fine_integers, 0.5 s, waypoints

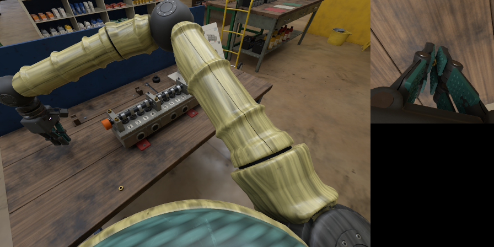R 657 278 77, 1 1 -100, -94 33 -1, 6. Base. Camera 124 -30 571, 63 -26 -73, -38 -92 0
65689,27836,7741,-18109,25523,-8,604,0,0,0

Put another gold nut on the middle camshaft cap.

66962,19500,17741,-23731,20457,-122,11,-6,10,0
